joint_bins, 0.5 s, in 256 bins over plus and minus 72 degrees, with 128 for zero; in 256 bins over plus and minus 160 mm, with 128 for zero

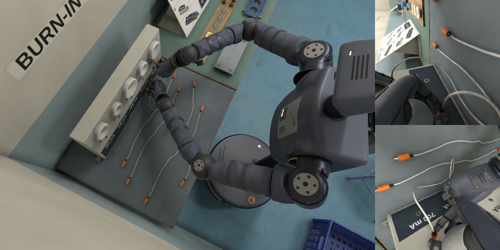R joints 56 40 -63 94 36 -65 -59, 659 -239 141, 70 -53 -49, 16 77 -61, 3, tips 15 34 124, 16 60 125, 6 44 74, -10 40 66, -21 39 60. L joints 59 0 -79 50 68 -20 -77, 682 -138 54, 78 -12 -61, 20 98 7, 1, tips 15 -34 125, 16 -58 127, 7 -43 74, -10 -40 67, -21 -39 60. Torso joints 733. Base. Camera 429 367 1105, 2 -34 -94, -97 -24 6

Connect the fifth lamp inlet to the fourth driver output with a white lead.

129 127 128 126 129 128 127 0 130 148 119 132 109 119 128 128 125 128 128 126 128 128 125 129 126 128 124 133 128 122 0 131 106 117 132 148 116 128 128 124 128 128 124 128 127 124 128 128 128 128
